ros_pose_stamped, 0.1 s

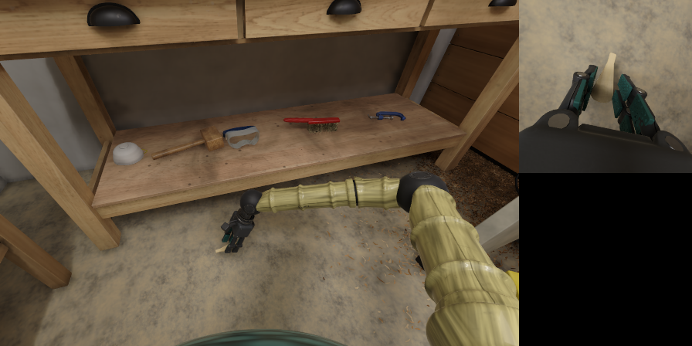R 621 93 58, -12 39 -91, 95 30 0, 38. Base. Head -2 42. Camera 134 -3 868, 74 -3 -67, -4 -100 0
pose: {position: {x: 0.6210, y: 0.0926, z: 0.0584}, orientation: {x: -0.580, y: -0.787, z: -0.125, w: 0.169}}
gripper: {position: 0.0377}
base: {forward: 0.0000, left: 0.0000, turn_left: 0.000}
head: {pan: -0.036, tilt: 0.735}

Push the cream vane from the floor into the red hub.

pose: {position: {x: 0.6219, y: 0.0937, z: 0.0614}, orientation: {x: -0.579, y: -0.788, z: -0.126, w: 0.169}}
gripper: {position: 0.0000}
